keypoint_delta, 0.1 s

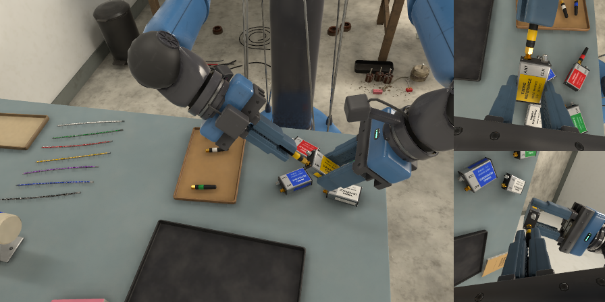R 40 386 314, 75 61 -26, 66 -68 31, 7. L 112 436 300, -58 79 21, 33 0 94, 34. Camera 542, -10 77 63, 99 12 0

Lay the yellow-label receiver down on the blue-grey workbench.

R500501500506489494493509505 L501500500488499468510499532
